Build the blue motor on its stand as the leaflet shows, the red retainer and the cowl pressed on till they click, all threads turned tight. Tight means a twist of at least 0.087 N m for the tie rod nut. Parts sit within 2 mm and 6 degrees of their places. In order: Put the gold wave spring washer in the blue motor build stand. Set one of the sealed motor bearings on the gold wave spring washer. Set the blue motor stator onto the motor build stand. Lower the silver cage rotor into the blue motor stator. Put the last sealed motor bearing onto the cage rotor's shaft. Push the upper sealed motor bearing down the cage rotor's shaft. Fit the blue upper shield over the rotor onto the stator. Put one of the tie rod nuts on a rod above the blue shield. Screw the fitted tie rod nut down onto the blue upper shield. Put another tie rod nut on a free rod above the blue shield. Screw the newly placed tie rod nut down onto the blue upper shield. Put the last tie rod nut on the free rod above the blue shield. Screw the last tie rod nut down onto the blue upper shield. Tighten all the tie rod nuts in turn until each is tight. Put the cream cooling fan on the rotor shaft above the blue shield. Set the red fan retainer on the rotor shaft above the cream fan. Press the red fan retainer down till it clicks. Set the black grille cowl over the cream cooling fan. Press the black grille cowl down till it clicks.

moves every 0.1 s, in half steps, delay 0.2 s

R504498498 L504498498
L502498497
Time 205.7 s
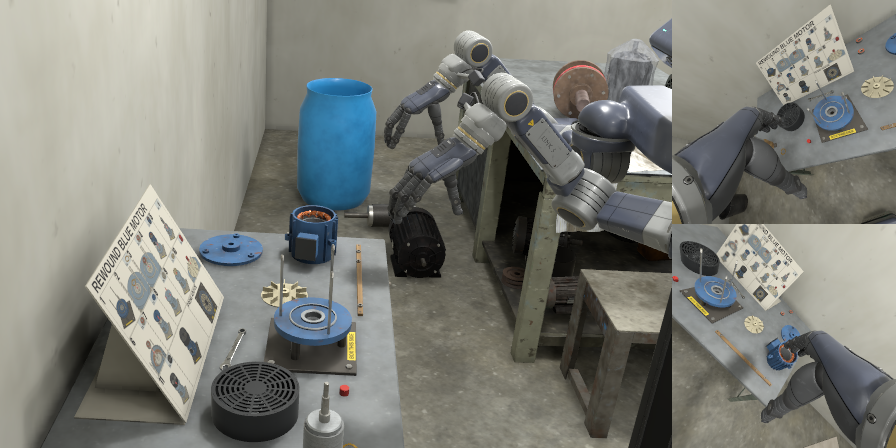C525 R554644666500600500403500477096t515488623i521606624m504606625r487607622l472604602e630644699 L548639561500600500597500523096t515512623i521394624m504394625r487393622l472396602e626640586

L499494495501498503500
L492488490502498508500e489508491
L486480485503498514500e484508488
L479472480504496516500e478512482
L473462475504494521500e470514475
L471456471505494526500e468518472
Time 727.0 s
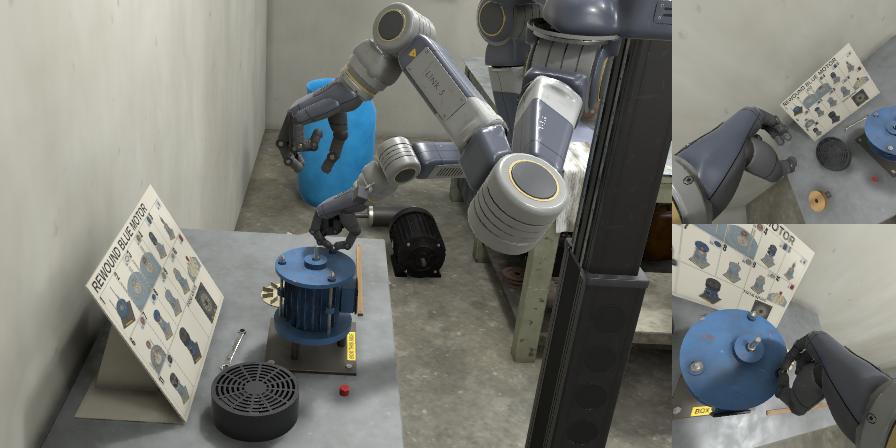C525 R509676594500600500410499543000t516536607i519556609m507545562r490543556l478542551e602639619 L498605524497600499599502488026t515473624i524433625m507433625r490460566l479461559e559589459

hold
R502502501
hold
hold
hold
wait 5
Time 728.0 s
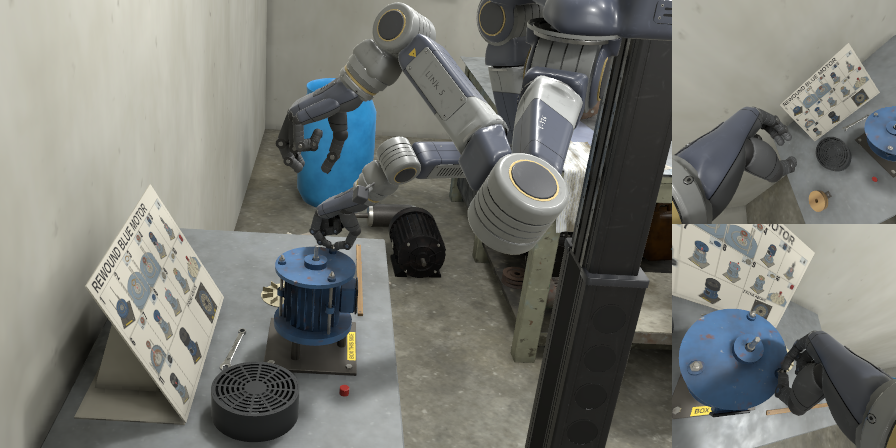C525 R509676594500600500410499543000t517536607i519556609m507545562r490543556l478542551e602639619 L498605524497600499599502488026t515473624i524433625m507433625r490460566l479461559e559589459

hold
hold
hold
hold
hold
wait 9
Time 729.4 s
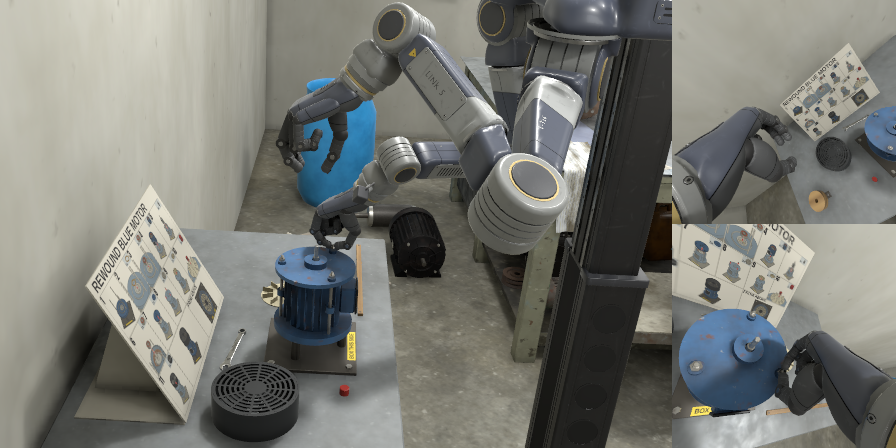C525 R509676594500600500410499543000t517536607i519556609m507545562r490543556l478542551e602639619 L498605524497600499599502488026t515473624i524433625m507433625r490460566l479461559e559589459

hold
hold
hold
hold
hold
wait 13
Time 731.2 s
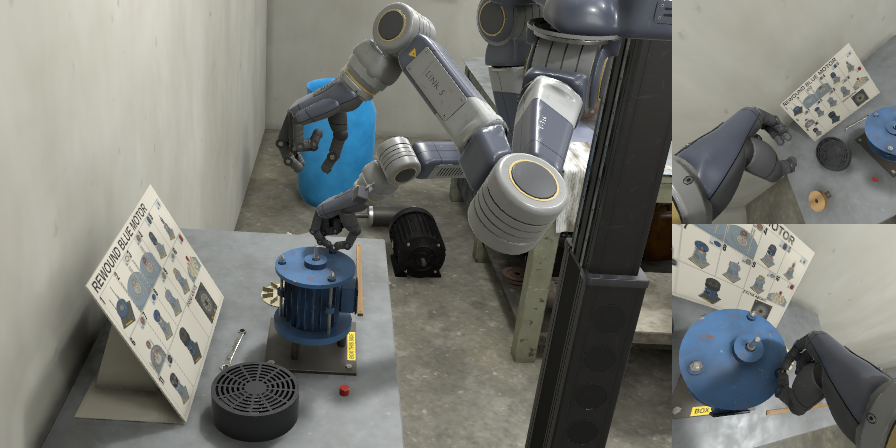C525 R509676594500600500410499543000t517536607i519556609m507545562r490543556l478542551e602639619 L498605524497600499599502488026t515473624i524433625m507433625r490460566l479461559e559589459

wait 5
R502500501500500500500
hold
hold
Rt508526479i506476480
hold
Rt505515491i503486491
Rt499500500i500499500
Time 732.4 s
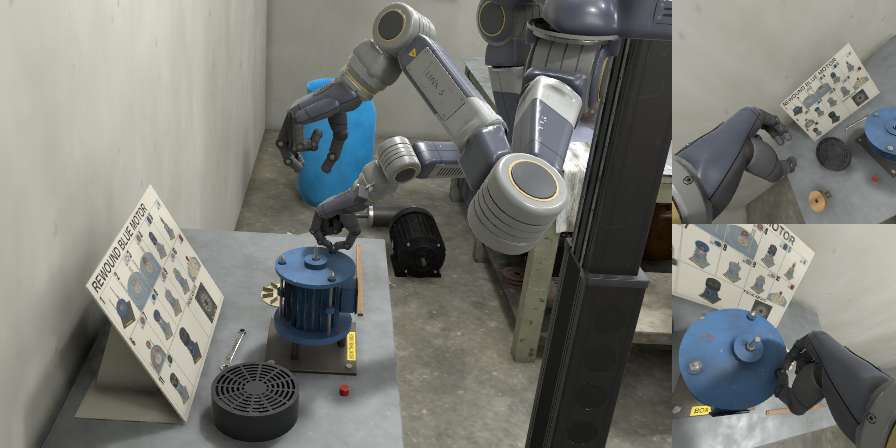C525 R509676594500600500410500543000t517536607i519556609m507545562r490543556l478542551e602639620 L498605524497600499599502488026t515473624i524433625m507433625r490460566l479461559e559589459

Rt499498500i500502500
Rt500497500i500503500
Rt500496500i500505500
Rt500494500i499508500m500499503r500499502l500499501
Rt500497500i499506499m500499506r500500504l501498505
Rr500499504l500499503
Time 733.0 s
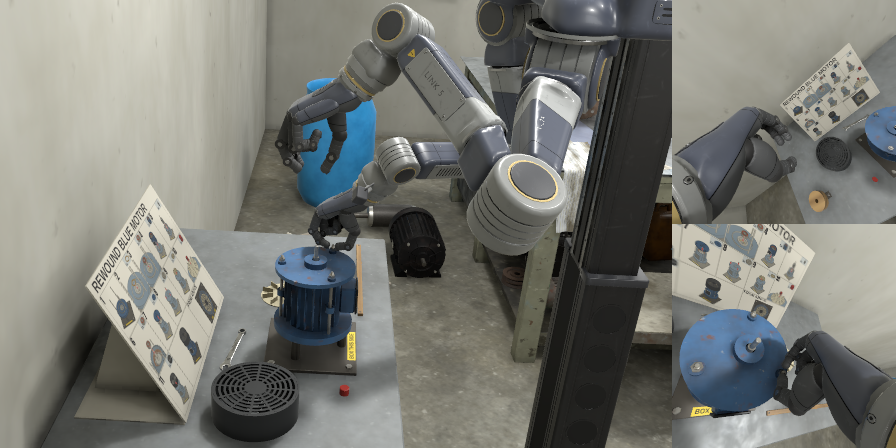C525 R509677594500600500410500543005t517532607i518559609m507545562r490543556l478542551e602639619 L498605523498600499599502488026t515473624i524433625m507433625r490460566l479461559e559589459

Rm500500506l501499505
Rm499500506r500497504l501499504
Rr500498504
Rr500499504l501499502
Ri500499500m500500502l500500501
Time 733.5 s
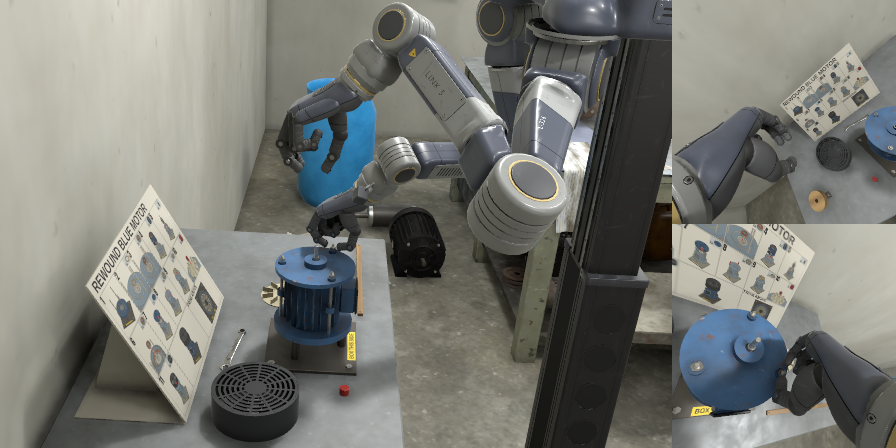C525 R509677594500600500410500543009t517530607i518564608m506544572r490541562l479539558e602639619 L498605523497600499599502488026t515473624i524433625m507433625r490460566l479461559e559589459

Rr500500502l500500501
hold
R503488502500498500500t500499500i500501500
R502470501500494500500i500501500
R500456496500482500500
R503452488500464500500
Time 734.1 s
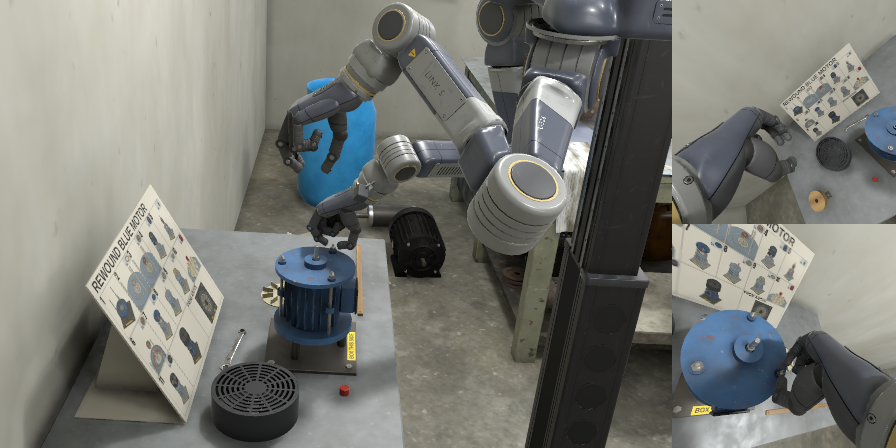C525 R509675594500600501409500542009t517530607i518564608m506544574r490540566l479539560e602639619 L498605523497600499599502488026t515473624i524433625m507433625r490460566l479461559e559589459

R503454479498450499500
R502460469498446499500
R502470462500444500500e484502511
R502482457500444500500e503498476
R503490453497446501500e502498469
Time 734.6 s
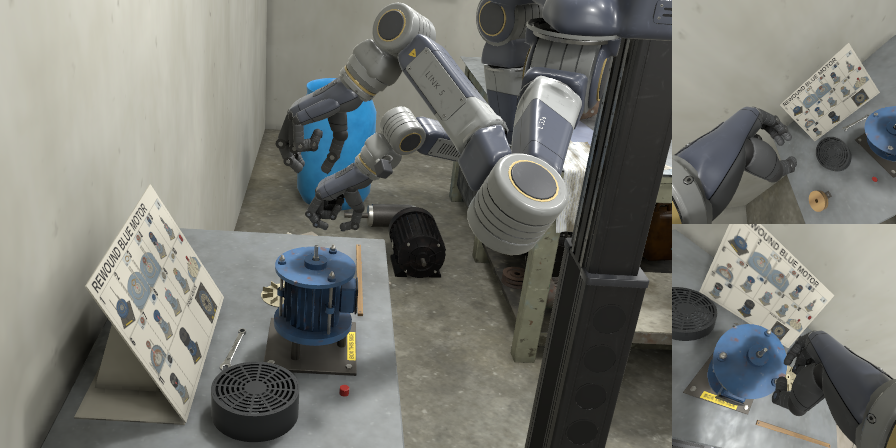C525 R509663588500600501400500504010t517529607i518565608m506544574r490540566l479539560e597640626 L498605524497600499599502488026t515473624i524433625m507433625r490460566l479461559e559589459

R500498453497446501500e496498472
R501508456499444502500
R500516458500444500500
R499524462500444500500
R500530465499444502500
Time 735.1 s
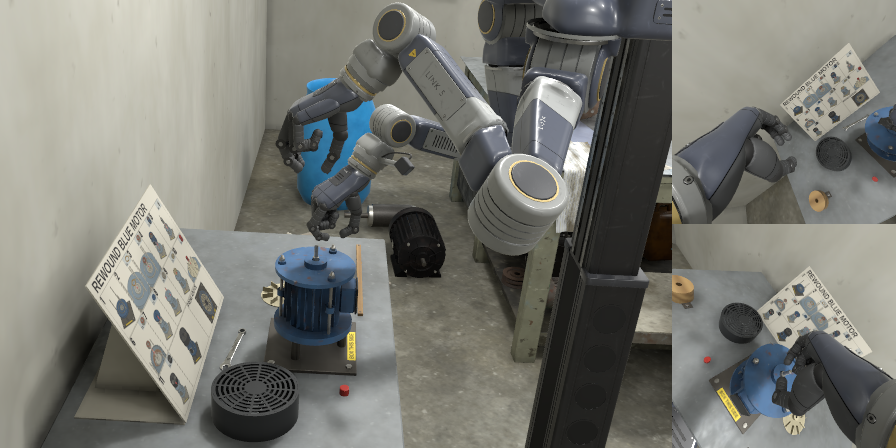C525 R509662576500600500409500458010t517529607i518565608m506544574r490540566l479539560e597639619 L498605523497600499599503488026t515473624i524433625m507433625r490460566l479461559e559589459

R500532472499446502500
R499530478500452500500
R501526487500462500500
R501518494499474502500
R502514501499486502500
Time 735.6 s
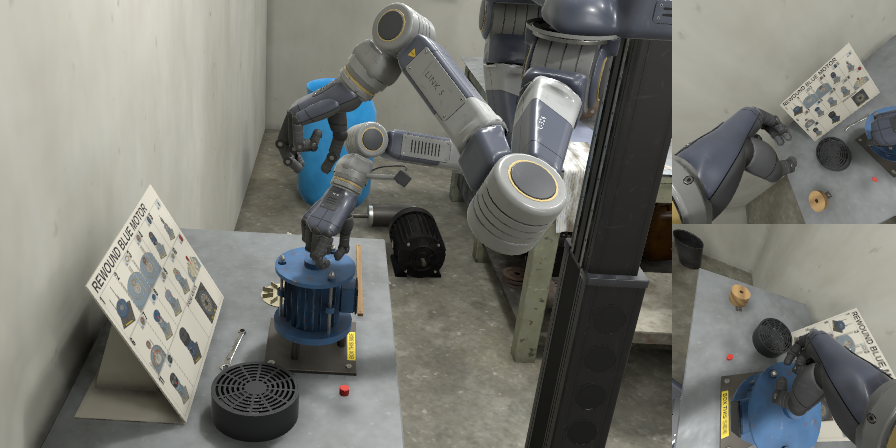C525 R508671566501600500444501417010t517529607i518565608m506544574r490540566l479539560e593637609 L498605523497600499599502488026t515473624i524433625m507433625r490460566l479461559e559589459

R503510502500494500500e499496486
R502506504e502496485
R503502502e501498491
hold
hold
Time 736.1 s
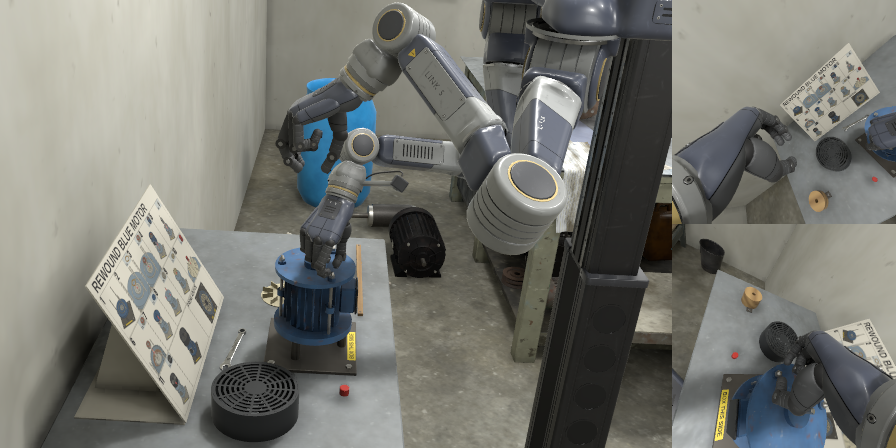C525 R508674565500600500453500412010t517529607i518565608m506544574r490540566l479539560e591637605 L498605523497600499599502488026t515473624i524433625m507433625r490460566l479461559e559589459

hold
R502504504499500502500t500501500i500499500
R502508504499498502500
R503510502
R503510502
hold
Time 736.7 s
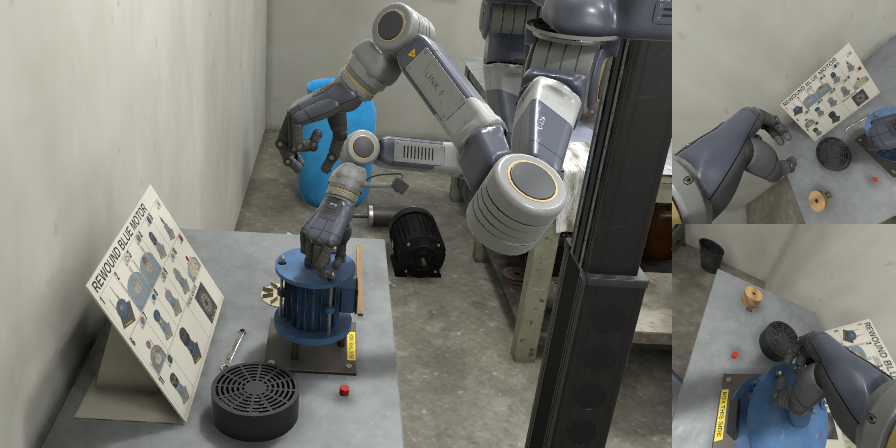C525 R508675565500600500453500412010t517529607i518565608m506544574r490540566l479539560e592637606 L498605523497600499599502488026t515473624i524433625m507433625r490460566l479461559e559589459

hold
hold
Rt500504500i500494500
hold
Ri501494499
Rt501502499i501494499
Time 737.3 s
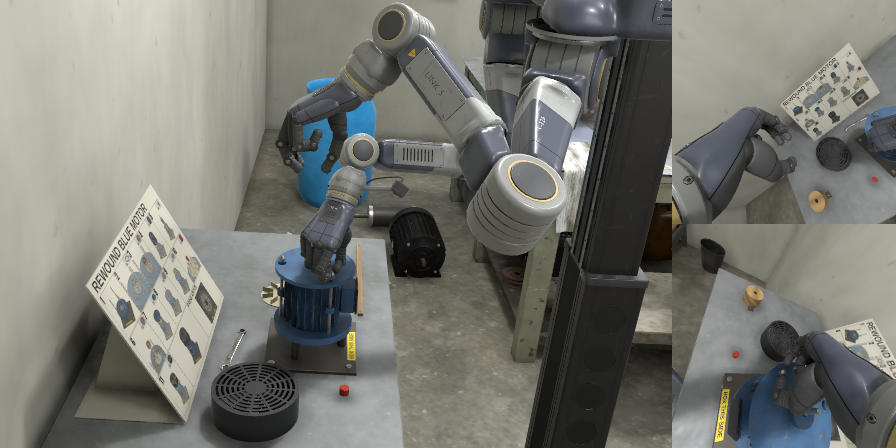C525 R508677565500600500453500411008t517531607i518563608m506544574r490540566l479539560e592637606 L498605523497600499599502488026t515473624i524433625m507433625r490460566l479461559e559589459

Ri501494500
Rt500502500
Rt500503500i500500499
Rt500503500i500501499
R502500504t501508495i502489494m500500499r500500499l500500499
